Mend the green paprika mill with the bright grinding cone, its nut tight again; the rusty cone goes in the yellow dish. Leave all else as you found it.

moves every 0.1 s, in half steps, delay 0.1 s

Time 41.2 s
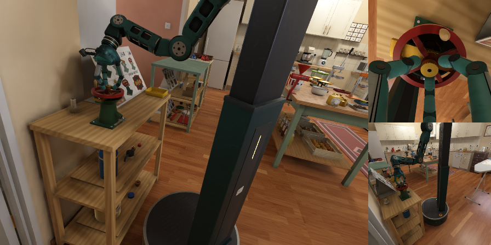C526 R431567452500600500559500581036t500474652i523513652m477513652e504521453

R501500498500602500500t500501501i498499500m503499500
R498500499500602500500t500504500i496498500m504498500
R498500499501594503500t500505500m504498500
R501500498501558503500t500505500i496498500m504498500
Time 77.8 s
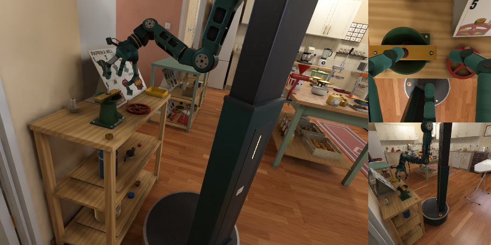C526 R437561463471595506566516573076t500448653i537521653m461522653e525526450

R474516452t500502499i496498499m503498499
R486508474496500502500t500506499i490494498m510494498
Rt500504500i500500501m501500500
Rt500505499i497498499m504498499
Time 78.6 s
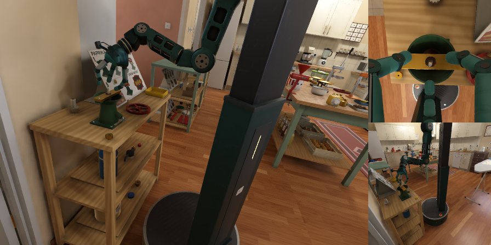C526 R431564452469595502566520573063t500460652i534520653m466519653e523526449

R487516501500500471500
R484520502498500466500
R484524502497500467500
R488530500497500475500
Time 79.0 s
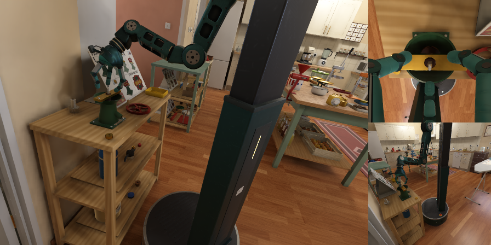C526 R429568453490600501568506573064t500460652i535520653m465520653e509522452

R496534500498500484500
R500534500
R502520501
hold
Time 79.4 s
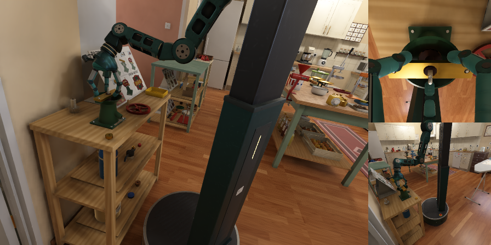C526 R428575452500600500569500573064t500460652i535520653m465520653e505521452

R500500500
hold
Rt500502500i497498500m503498500
Rt500508500i492496500m508496500
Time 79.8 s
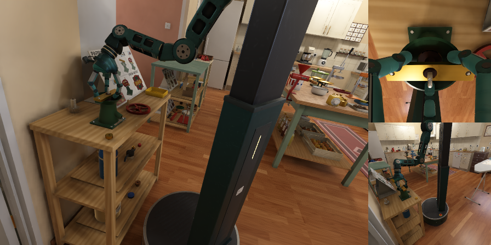C526 R428576453500600500569500573064t500460652i535520653m466520653e505521452

Rt500511500i489494500m511494500
Rt500511500i490494500m510494500
Rt500501500i497498499m503498499
Rt500503498i493496496m510494495
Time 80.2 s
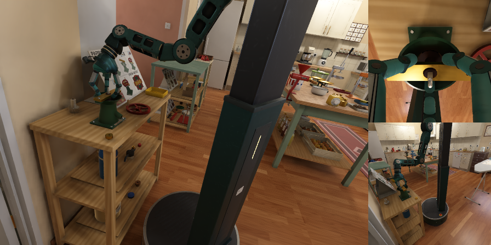C526 R428576452500600500569500573046t500470652i527515653m472516654e505521452

R500502500t500509496i487492493m517490492
Rt500511495i485492493m518489491
Rt500512496i484491494m521488491
Ri485491494m520488492
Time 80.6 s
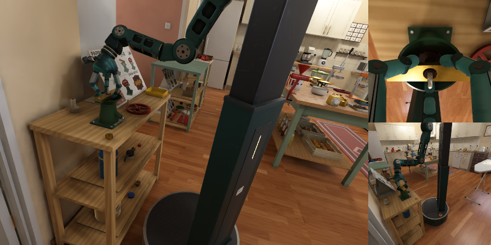C526 R428576453500600500569500573041t500473651i523513651m472516652e505521452

hold
hold
R503480499m521488491
R503458499
R503444499
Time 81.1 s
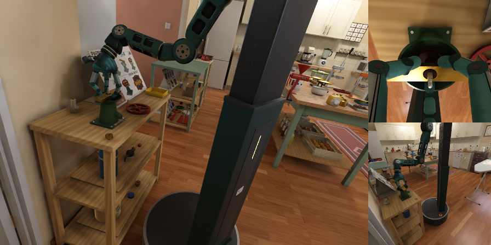C526 R428575453500600500569500573038t500475650i521512650m472516653e505521452

R503442502
R515450514503500507500
R529464528504500512500
R552486548505500518500
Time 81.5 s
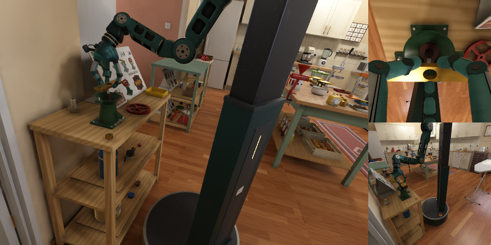C526 R430563454497600501569502573037t500476650i520511650m471517653e509522453

R569500563507498523500
R572514573507498523500
R566526575506500516500
R548542576502500504500
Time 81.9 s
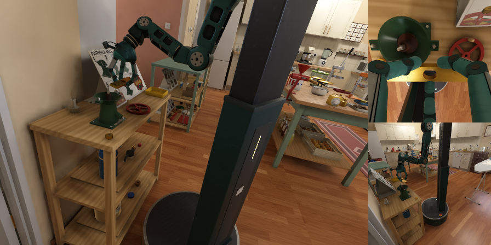C526 R442563466482598505567509573037t500476650i519511650m471517653e523526452

R531554577498498492500
R519564578496498483500
R512568574495500478500
R509566568495500475500
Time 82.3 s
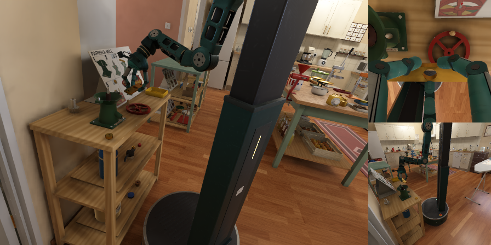C526 R451577485486599503567507574036t500477650i519511650m471517653e521525458

R509560560495500478500
R507552538497500486500
R504540517
R501522503501500498500
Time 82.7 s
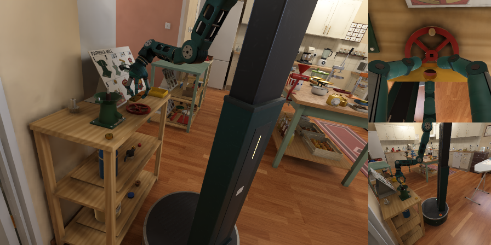C526 R453590495500600499567501574036t500477650i519511650m471517653e514521466

hold
hold
hold
R502520501
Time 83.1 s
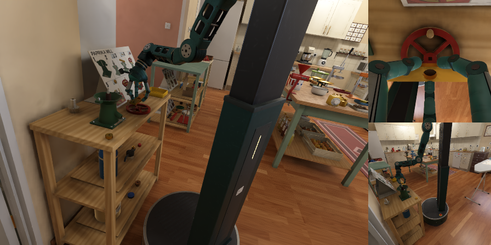C526 R452592495500600500567500574036t500477650i519511650m471517653e513521466

R502540501
R500542500
R500534500
R500524500
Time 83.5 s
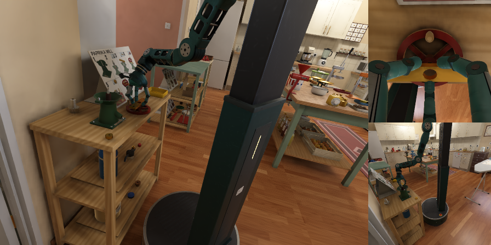C526 R453599496500600500567500574036t500477650i519511650m471517653e512521467

R500514500
R500506500
hold
hold
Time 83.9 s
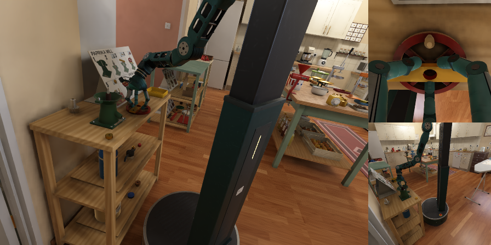C526 R453603496500600500567500574036t500477650i519511650m471517653e510520469

R501502498t500506498i490494495
Rt500503499i494496497m517490494
Rt500496501i502501500m508495497
Rt500492502i507504502m502499499
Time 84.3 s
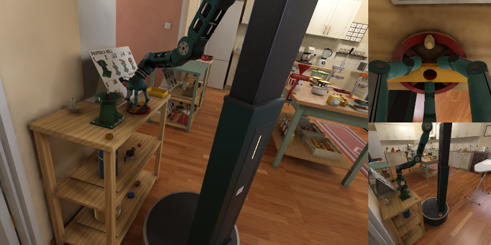C526 R453603496500600500567500574037t500476650i519511650m471517653e510520469

Rt500492502i508505502
R500500500t500494502i507504502
Rt500493501i508505501m500500499
Rt500493501i508505501
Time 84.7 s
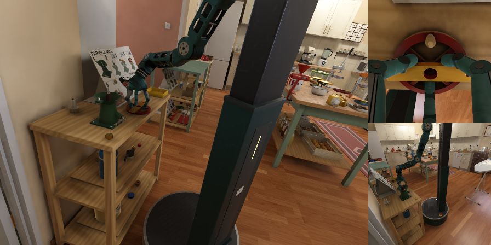C526 R453603496500600500567500574047t500468652i526515652m471517653e510520469

R499498502t500494501i507504501m499501500
R500496500t500492500i509505501m496503500
R500496500t500496500i506503500m495503500
Rt500500499i501500499m497502500
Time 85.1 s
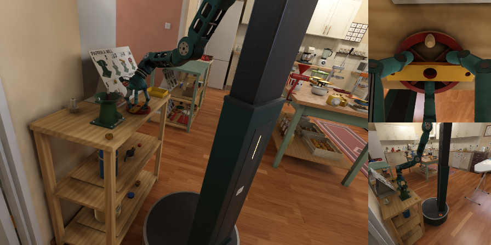C526 R453602496500600500567500574063t500459653i536521653m468519652e511520468

Ri497498499
Ri497498500
Rt500501500
R500496500
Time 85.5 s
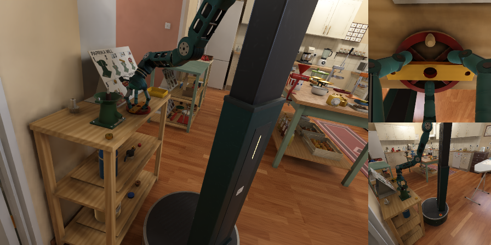C526 R453602496500600500567500574063t500460652i535520652m466520652e511520468

R498478499
R499456497t500502500i498499500m502499500
R494442487501506506500t500508500i493496500m507496500
R490434472502512511500t500512500i489494500m510494500
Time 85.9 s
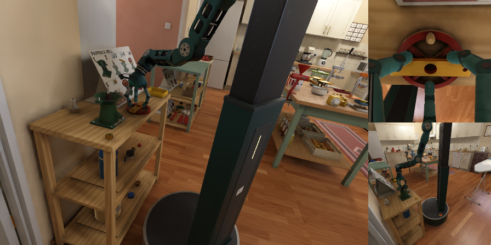C526 R452597495500600500567500574062t500461652i534520653m466520652e512521467

R482424458502518516500t500505500i496498500m504498500
R477418447501520520500t500506498i492495497m508495497
R474418441500524522500t500502500i498499500m502499500
R472420439500526522500t500502499i496498499m503498499
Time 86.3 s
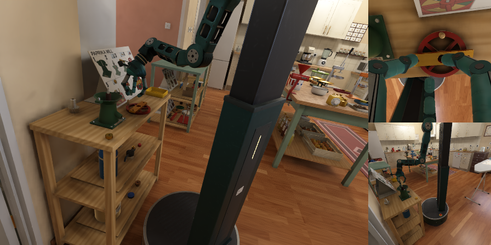C526 R448581487489599502575507566043t500471652i526515652m474515652e521525458

R469430433497528519500t500509497i488493495m511494496
R465442425491530518500t500500501i500500501m500500501
R463460424486530515500t500501500i498499500m502499500
R463474424484530514500t500508497i490494496m510494496
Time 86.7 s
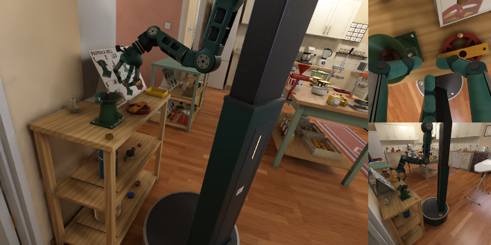C526 R442566473476597504585519548026t500477650i517510649m482511650e528527450

R464486427481528511500t500499501i503502501m498501501
R468494432480526509500
R475500446484520506500m492505504
R482504462488514504500
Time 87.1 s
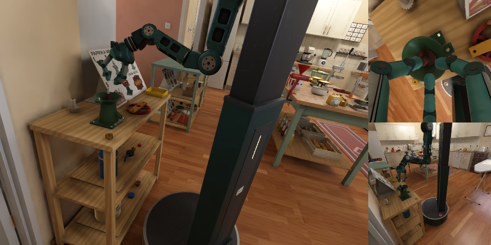C526 R434562457468595498591531526028t500476652i519511651m481511651e531527447

R490504479493508503500
hold
hold
hold
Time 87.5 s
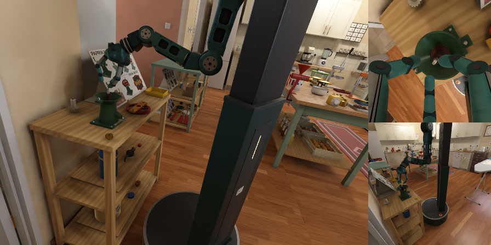C526 R431563452466594495592534518035t500474652i523513652m477513653e531527447

R502514501
R502530501
R502538501
R499536502
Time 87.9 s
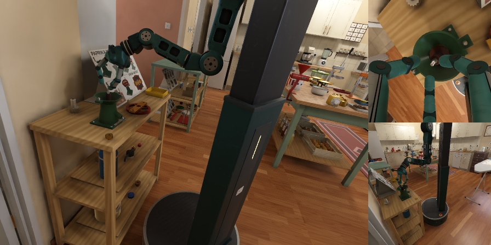C526 R431566452466594495592534518035t500474652i523513652m477513653e531527447

R500536500
R500534500
R500532500
R500528500
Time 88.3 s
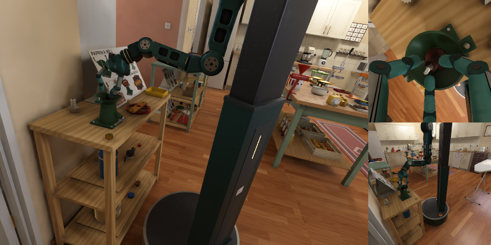C526 R431574452466594495592534518035t500474652i523513652m477513653e532527447

R500518500
hold
hold
Rt500503500i499499501m503498500
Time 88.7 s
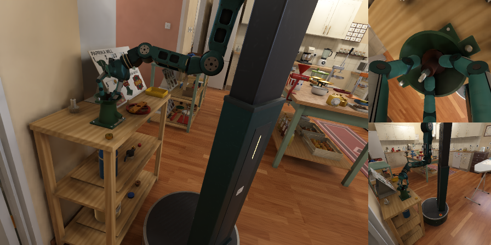C526 R431578452466594495592534518035t500474652i523513652m477513653e532527447

Rt500508500i494496501m508496500
Rt500511500i490494500m510494500
Rt500503499i495497498m505497498
Rt500509495i488493493m512493493
Rt500516491i481489488m520489487
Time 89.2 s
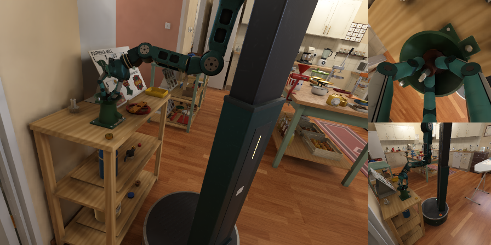C526 R431578452466594495592534518021t500481652i516509652m485509652e532527447

Rt500520489i477487485m523486484
Rt500514494i484491491m516491491
Rt500513494i485491492m514491492
hold
Rm515491491
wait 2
R500496500
hold
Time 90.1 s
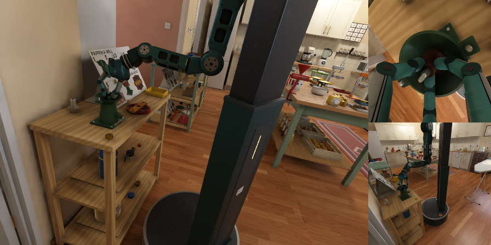C526 R431578452466594495592534518017t500483652i515509651m486508651e532527447

hold
R502476501
R500454500
R500442500t500514492i484490490m516490490
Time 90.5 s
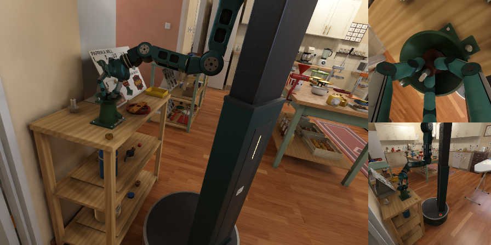C526 R431576452466594495592534518017t500483652i515509651m486508651e532527447

R500440500t500516491i482488488m518489488
R502436501t500518490i479487486m520487486
R500436500t500519490i478486485m521487485
R500440500i478486485m521487485
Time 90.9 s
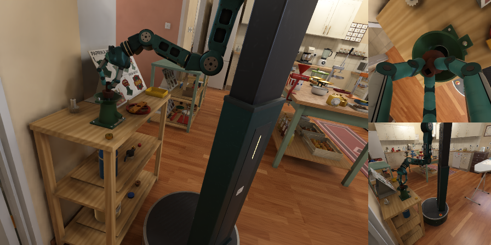C526 R431562452466594495592534518017t500483651i515509651m486508651e531527447

R501444503i478486485m521487486
R506458520501506498500t500518490i478486485m521487486
R513474542501512498500i478486485m521487486
R523498567501518498500i479486485m521487486
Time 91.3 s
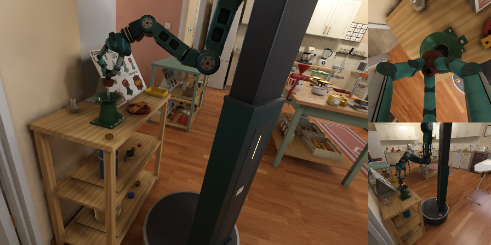C526 R432553454466594496593534517016t500483651i515509651m487508651e529527447

R531516589504522498500i479486485m521487486
R534522598505526496500i479486485m521487486
R534524598505526496500i479486485m521487486
R533524600506526499500i479486485m521487486
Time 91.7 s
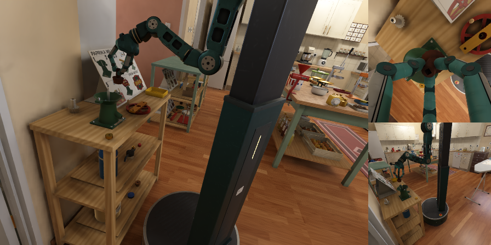C526 R437555472468595503595532502016t500483651i515509651m487508651e531527448

R532524599506526499500i479486485m521487486
R533524600507528497500i479486485m521487486
R533524600505528496500i479486485m521487486
R533524600504526498500i479486485m521486486
